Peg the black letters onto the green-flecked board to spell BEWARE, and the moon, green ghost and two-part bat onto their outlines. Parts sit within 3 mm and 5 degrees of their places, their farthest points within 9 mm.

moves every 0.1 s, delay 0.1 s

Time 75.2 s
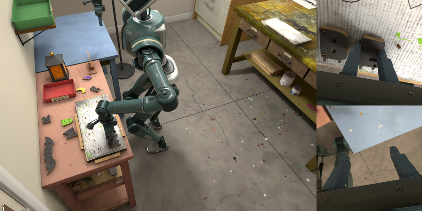C548 R399703631500600500480500598071e462630668 L439752422501600499463502593029e510676418

L501515500
hold
L501509500
L501504500
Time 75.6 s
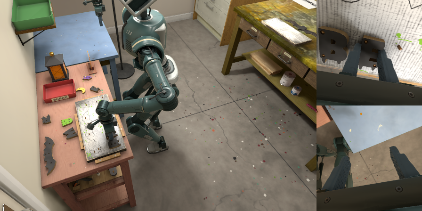C548 R399703632500600500480500598071e462630668 L439752422501600498463502593029e510676418

L500503500
hold
hold
hold
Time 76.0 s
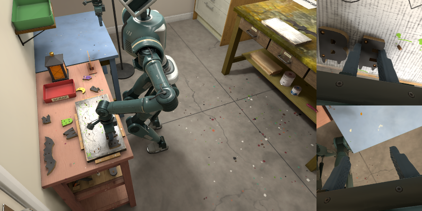C548 R399703631500600500480500598071e462630668 L439752422501600498463502593029e510676418

L500503500500500500510
hold
hold
hold
L500495501
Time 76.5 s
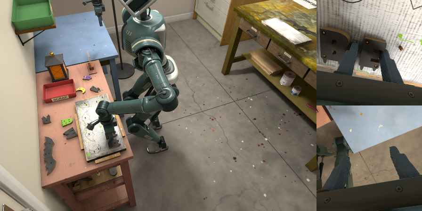C548 R399703631500600500480500598071e462630668 L439752422501600498463502593039e510676418

L500483501
L493477502500498500540
L479480504501497500540
L463486505501495500533
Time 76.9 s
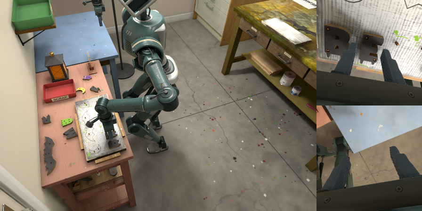C548 R399703631500600500480500598071e462630668 L438746422501600498462502593048e511676418

L452489507500494500500
L448492508500493500500
L446496508500493500500e445494497
Re499497500 L446502508500493500500e445493501
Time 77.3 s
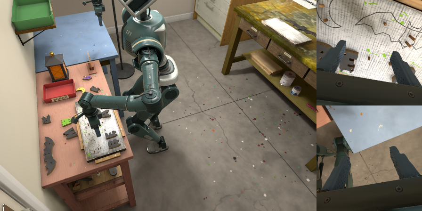C548 R399703631500600500480500598071e462630668 L419741425501600499454501589081e492675415

L447508508500493501500e446495507
L451515508500493501500
L456520507500494501500
L466522505500495501500
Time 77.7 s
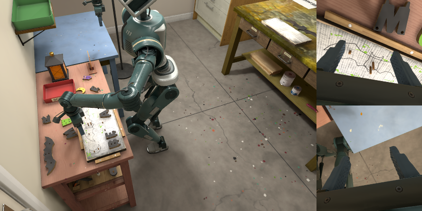C548 R399703631500600500480500598071e462630668 L396744428501600499445501583081e468673417

L477518503500497501500
L488512501
L495505500
L499501500
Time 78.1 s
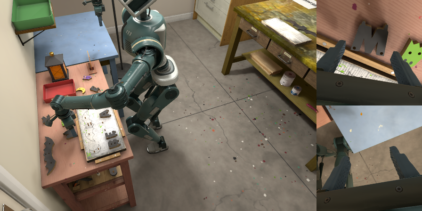C548 R399703631500600500480500598071e462630668 L385752430501600500441501581081e456676421

hold
hold
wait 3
L501500499
hold
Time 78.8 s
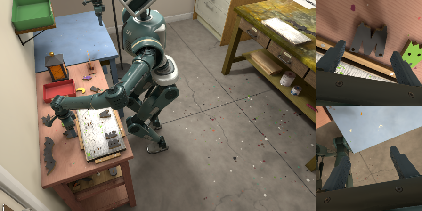C548 R399703631500600500480500598071e462630668 L385752430500600499441501581081e456676421

L500500500
hold
L500501500500500500492
L501506500
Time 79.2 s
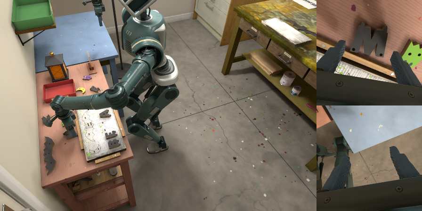C548 R399703631500600500480500598071e462630668 L385752430500600499441501581080e456676421

L501511500501499500500
L501513500
L500511500
L500506500
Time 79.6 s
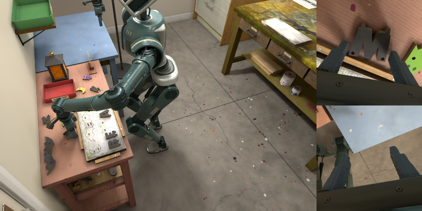C548 R399703631500600500480500598071e462630668 L386756430500600500440500580073e456678421

hold
hold
L500501500500500500460
L500501500500500500460
L500500500500500500460
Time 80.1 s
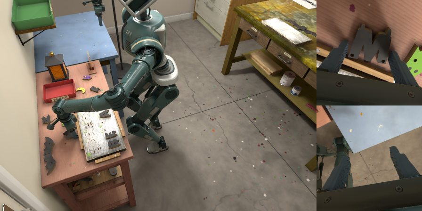C548 R399703631500600500480500598071e462630668 L385757430500600500440500580068e456678421

L500500500500500500460
L500500500500500500490
L500500500500500500490
L500500500500500500490
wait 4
L500490500
L501481500500498500500
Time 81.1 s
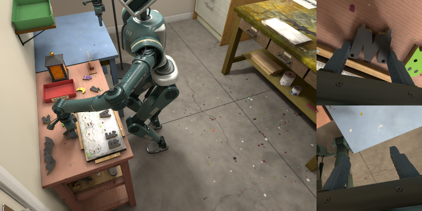C548 R399703631500600500480500598071e462630668 L386757430500600500440500580064e456678421

L507479501500487500500
L514483503500475500500
L518486503500468500500
L519487503500465499500
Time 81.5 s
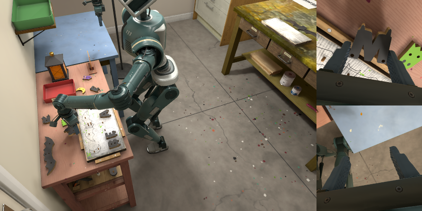C548 R399703631500600500480500598071e462630668 L389749431500600500422500563064e460676419

L520489503501463499500
L519491503501463500500e519496495
Re499498499 L520493503500463500500e518495496
L520496503500463499500
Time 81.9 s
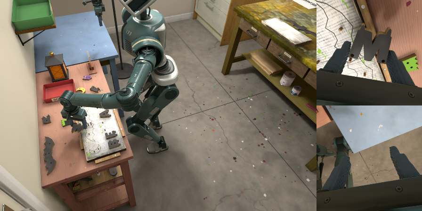C548 R399703631500600500480500598071e462630668 L397745432500600500402500519064e469674417

L520498503500463499500
L520499503500463500500
L520500504500462500500
L520501504500462500500
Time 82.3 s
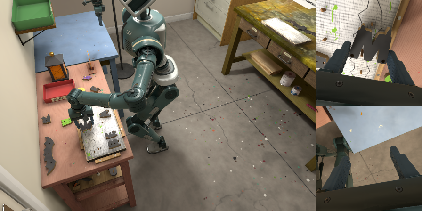C548 R399703631500600500480500598071e462630668 L407743433500600500409500458064e477674415

L520501503500463499500
L520500503501463500500
L519501503500463500500
L520503503500463500500
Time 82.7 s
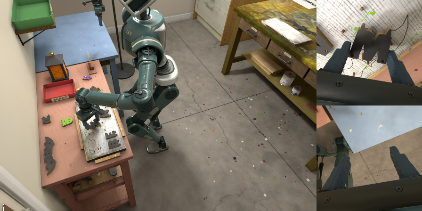C548 R399703631500600500480500598071e462630668 L416743435500600500446500416064e485675414

L520504504500463500500
L520505504500463500500
L519506503500463500500
L518507503500465500500
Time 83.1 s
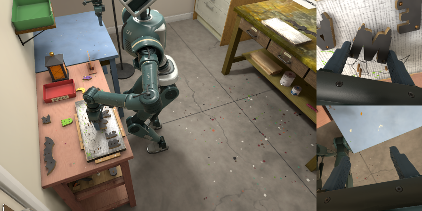C548 R399703631500600500480500598071e462630668 L423745436500600499491499400064e493675415

L515506503500471500500
L511505502500479500500
L506503501500489500500
hold
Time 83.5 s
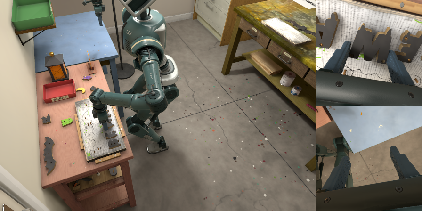C548 R399703631500600500480500598071e462630668 L430748438500600499536499407064e499675415

hold
hold
L499500501500500499500
L498500502
hold
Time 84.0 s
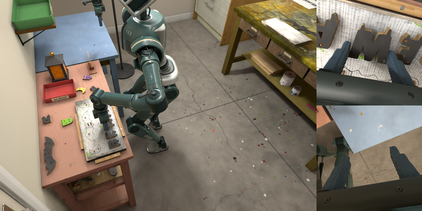C548 R399703631500600500480500598071e462630668 L430748438500600499537499407064e499675415

L499500501
L500503501
L500507500
L500510500
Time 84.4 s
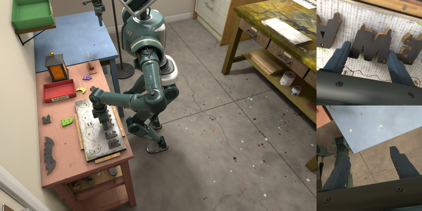C548 R399703631500600500480500598071e462630668 L430749438501600499537499407064e498675415

L500512500
L500515500
L500515500
L501516500
